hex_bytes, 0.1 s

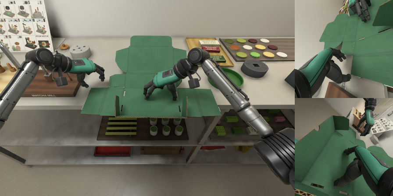R 54 440 404, -3 100 2, -99 -3 11, 96, tips 15 -13 122, 24 106 124, 6 107 125, -10 40 67, -21 39 60. L -237 415 476, -1 97 24, -81 13 -56, 55, tips 15 -12 124, 24 -82 125, 6 -82 125, -10 -40 66, -21 -39 60. Base. Head 0 41. Camera 1304, 0 74 67, 100 0 0

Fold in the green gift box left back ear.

80080080080080080000080080080080080080080080080080080080080080080079E7A383D8008008006C0800800800800800800800800800800800800800800800800800800800800
